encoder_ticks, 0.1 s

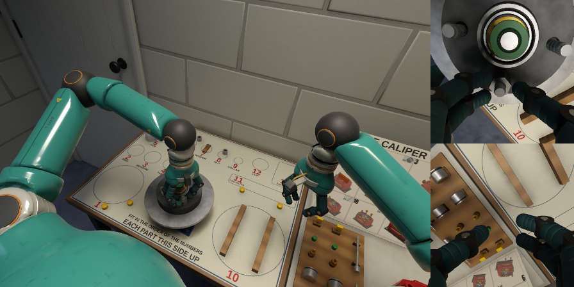R joints 106 86 -46 116 112 -109 5, 424 -267 211, 0 0 -100, 55 84 0, 28, tips 0 -23 145, 12 22 146, -12 22 146. L joints 131 52 -79 123 -71 85 61, 359 31 133, 0 1 -100, 78 -62 -1, 21, tips 0 19 145, 12 -19 146, -12 -19 147. Torso joints 373. Base. Camera 24 -195 710, 68 28 -67, 42 -91 5
3253,3022,1525,3369,3317,805,2103,28,0,-23,145,12,22,146,-12,22,146,3544,2634,1151,3444,1242,3011,2737,21,0,19,145,12,-19,146,-12,-19,147,373,0,0,2048

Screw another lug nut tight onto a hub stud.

3255,3022,1525,3369,3318,804,2103,28,0,-22,145,12,22,146,-12,22,146,3578,2642,1110,3443,1258,2979,3057,13,0,15,145,12,-15,146,-12,-15,147,372,0,0,2048
